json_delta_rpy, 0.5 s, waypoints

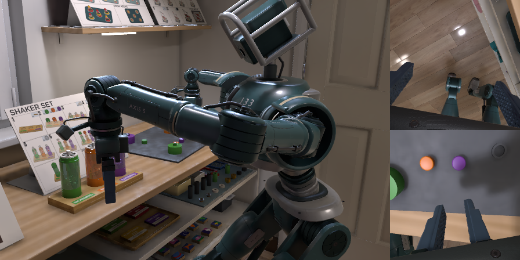R 105 -585 106, 1 1 -100, -45 -89 -1, 27. L 502 212 199, 0 0 -100, 0 -100 0, 110. Base. Camera 530 1021 558, -26 -93 -28, -96 26 1

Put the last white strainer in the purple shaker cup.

{"right": {"position": {"x": -96.6, "y": -85.3, "z": -25.0}, "rotation": {"roll": -0.5, "pitch": 0.5, "yaw": -0.5}}, "left": {"position": {"x": -0.1, "y": 0.0, "z": 0.1}}, "base": {"forward": -0.1, "left": -0.1, "turn_left": 0.0}}
